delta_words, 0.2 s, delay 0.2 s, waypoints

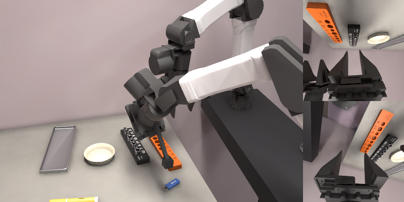R 97 464 821, -7 98 19, -84 5 -54, 66. L -20 490 712, -29 68 68, -89 7 -45, 34. Camera 589, 0 46 89, 100 0 0

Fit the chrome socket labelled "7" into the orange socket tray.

R left 6 down 5 near 8 cw 15 tipleft 1 L left 16 down 20 away 14 cw 1 tipleft 1
